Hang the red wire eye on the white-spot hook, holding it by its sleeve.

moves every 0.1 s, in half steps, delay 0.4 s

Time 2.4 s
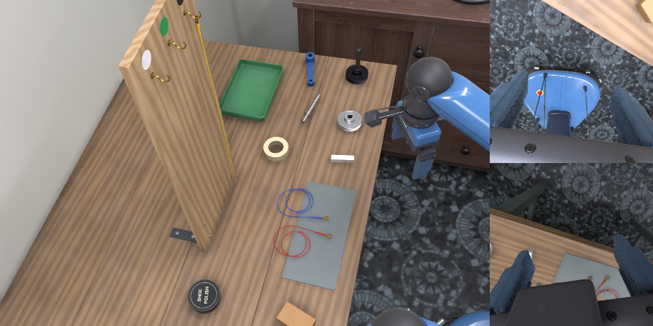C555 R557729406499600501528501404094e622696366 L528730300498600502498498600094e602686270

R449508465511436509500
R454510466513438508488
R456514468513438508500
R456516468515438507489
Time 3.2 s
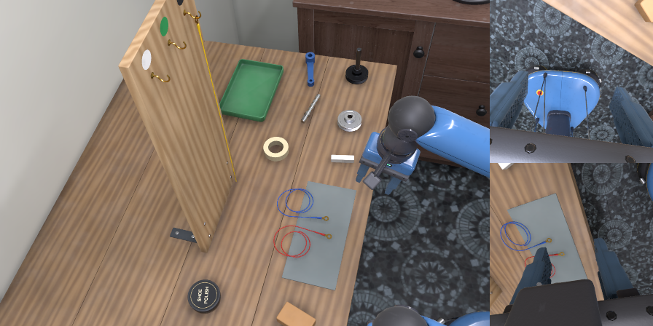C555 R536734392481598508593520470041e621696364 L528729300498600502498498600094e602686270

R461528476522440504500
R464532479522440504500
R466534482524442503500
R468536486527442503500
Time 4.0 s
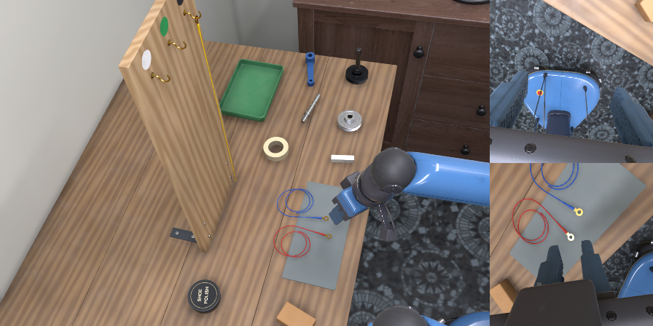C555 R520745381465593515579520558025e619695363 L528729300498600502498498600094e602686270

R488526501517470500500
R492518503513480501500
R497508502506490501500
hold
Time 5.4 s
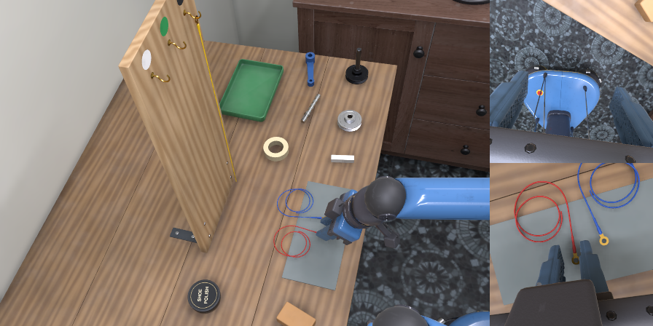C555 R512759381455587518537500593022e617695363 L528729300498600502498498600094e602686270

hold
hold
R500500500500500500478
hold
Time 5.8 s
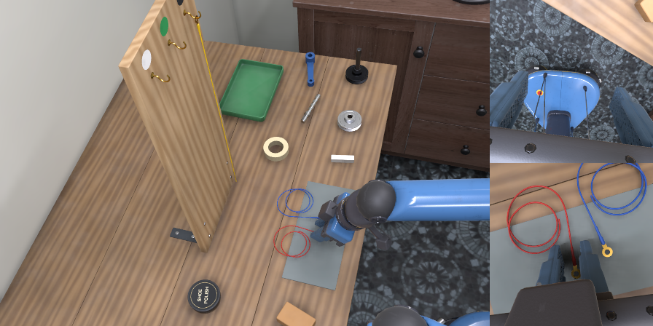C555 R509764382455587519538500592022e613694364 L528729300498600502498498600094e602686270

hold
hold
hold
hold
hold
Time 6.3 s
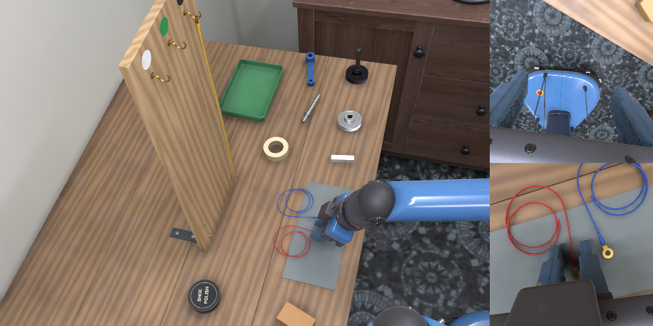C555 R509764382455587519538500592022e613694364 L528729300498600502498498600094e602686270

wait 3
R500500503
hold
R501500502
hold
hold
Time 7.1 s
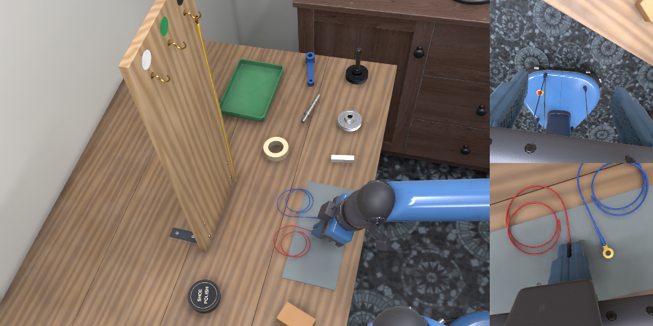C555 R509764382455587519538500592003e613694364 L528729300498600502498498600094e602686270

R500482500500494497500
R499460498500488497500
R498438497500482497500
R495422496502476496500
R489406495505472497500
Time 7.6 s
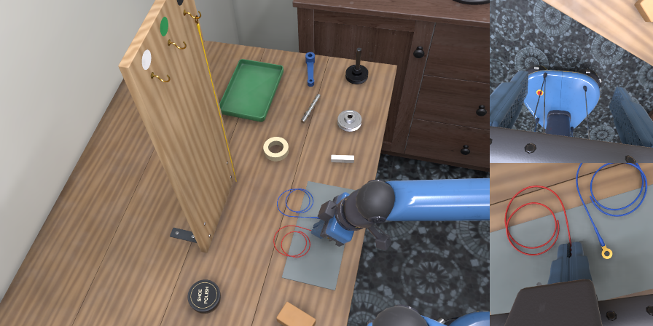C555 R509764382455587519538500592003e613694364 L528729300498600502498498600094e602686270

R484398494506470498500
R481396494506470501500
R478394493504470502500
R474394491505470504500
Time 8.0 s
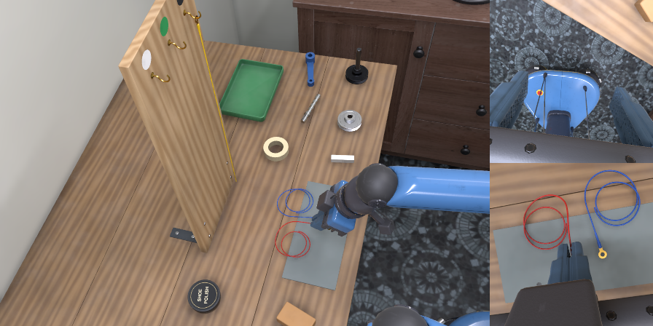C555 R508751382455588514525498597003e614695364 L528729300498600502498498600094e602686270

R472396491508470504500
R470398492509470506500
R467396491509470509500
R464396491510472510500
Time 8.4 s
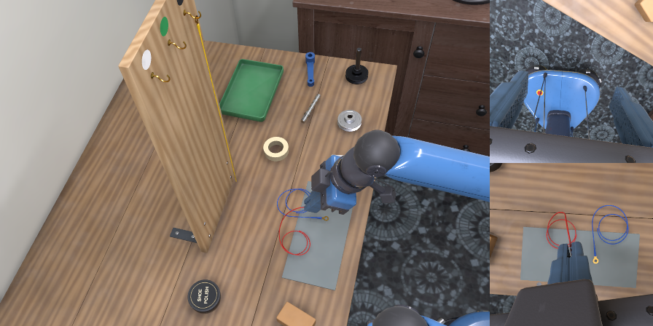C555 R504728381452588507503494600003e610694365 L528729300498600502498498600094e602686270

R463398492510472510500
R461398493511470512500
R459398494511470512500
R457400491512470511500
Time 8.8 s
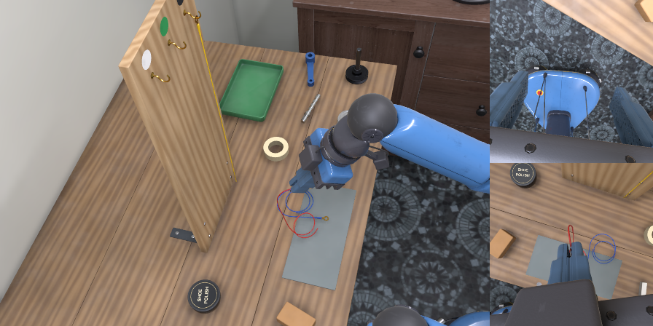C555 R498706378447585500480487597003e600691367 L528729300498600502498498600094e602686270

R455402492514470512500
R454402493514470512500
R454402493512470511500
R451404493513468508500
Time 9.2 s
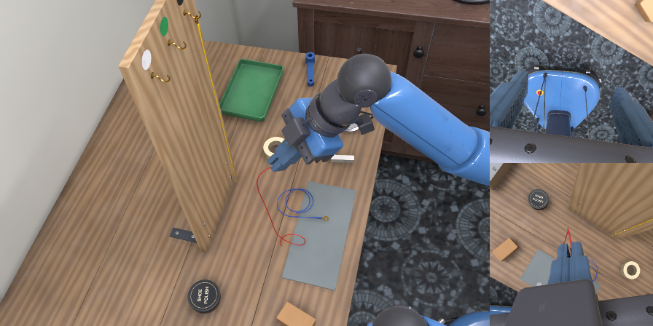C555 R488680377440580494459475588003e583683370 L528729300498600502498498600094e602686270

R449406494512466504500
R451410495510466500500
R452418497508466494500
R453428499505466489500
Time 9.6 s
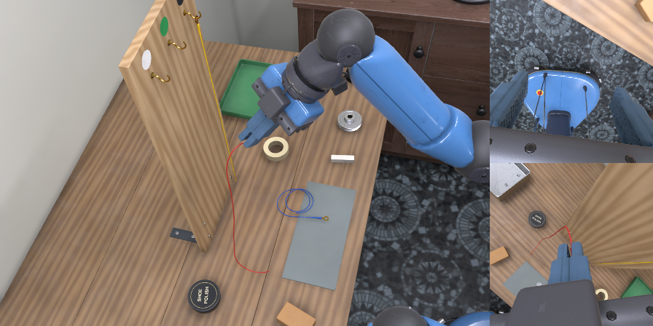C555 R479661375436576488444464575003e571675372 L528729300498600502498498600094e602686270

R458436500501468484500
R467450501497472482500
R472460502496476483500
R480470502494480485500
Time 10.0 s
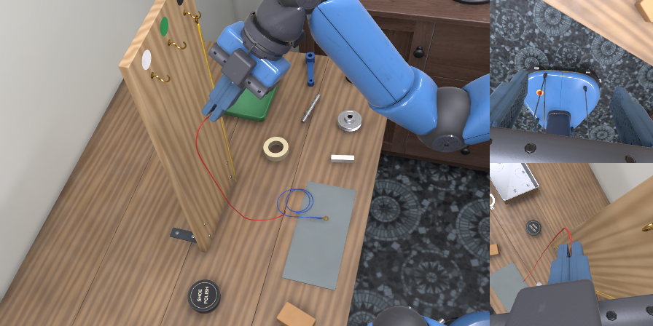C555 R468642374441577478427459555003e555657376 L528729300498600502498498600094e602686270

R485478503495484486500
R490486502498490490500
R492492503497494492500
R497496502498496497500
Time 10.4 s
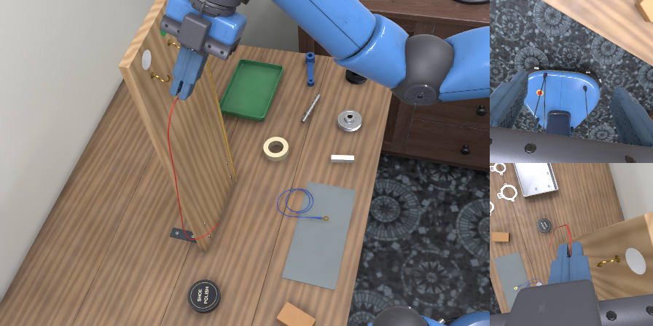C555 R460631374457584465412470537003e544634381 L528729300498600502498498600094e602686270

R500498500
hold
hold
hold
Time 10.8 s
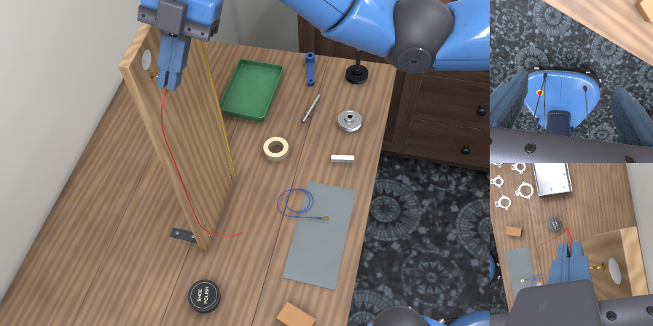C555 R457627374468586459407479529003e541620383 L528729300498600502498498600094e602686270

hold
hold
R502498499
hold
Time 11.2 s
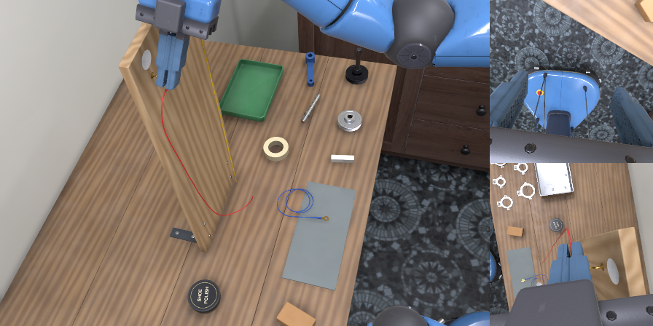C555 R457627374469586459406480528003e541620383 L528729300498600502498498600094e602686270

hold
hold
hold
hold
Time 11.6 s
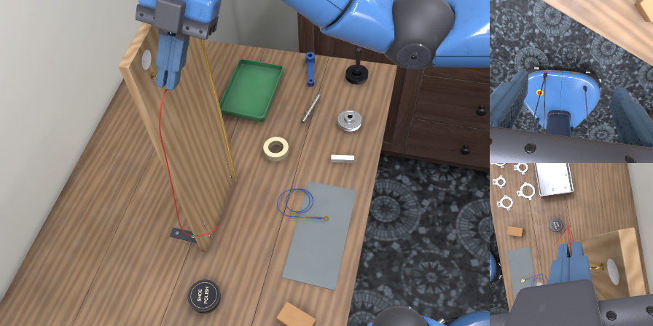C555 R457627374469586459406479529003e541620383 L528729300498600502498498600094e602686270

hold
hold
hold
hold
